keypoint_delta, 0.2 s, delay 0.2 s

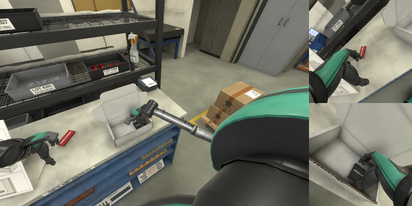R -93 561 437, 0 100 1, -62 -1 79, 70, tips 14 2 124, 24 88 126, 6 87 125, -10 40 58, -22 42 53. L -396 465 219, 1 100 -1, 46 -1 -89, 73, tips 15 -3 125, 24 -91 125, 6 -91 125, -10 -40 66, -22 -39 59. Base. Head -33 42. Camera 787, 0 68 74, 100 -1 0

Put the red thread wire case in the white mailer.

R510430499505500498495500502t501502500i500502500m500502500r500500506l501498505 L468505597537501531460499476t500500500i500500500m500500500r500500500l500500500 B500500500 E500500
